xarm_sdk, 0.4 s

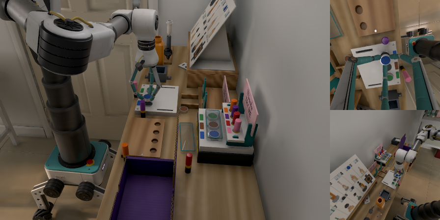R 424 -115 895, -1 0 -100, -77 63 0, 28, tips 0 -19 199, 19 11 199, -17 11 199. Base. Camera 572 -964 1486, -8 79 -61, 99 10 1
arm.set_servo_cartesian([424.1, -115.2, 895.0, 179.8, -0.3, -129.4])
arm.set_gripper_position(137)
arm.move_thumb(0.0, -18.9, 198.6)
arm.move_index(19.0, 11.3, 198.9)
arm.move_middle(-17.5, 10.7, 198.7)
base.move(0.0, 0.0, 0.0)

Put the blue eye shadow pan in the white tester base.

arm.set_servo_cartesian([423.7, -114.5, 887.7, 180.2, 0.0, -129.1])
arm.set_gripper_position(64)
arm.move_thumb(0.0, -5.0, 194.6)
arm.move_index(0.1, -0.7, 191.9)
arm.move_middle(-0.5, 0.7, 192.6)
base.move(0.0, 0.1, 0.0)
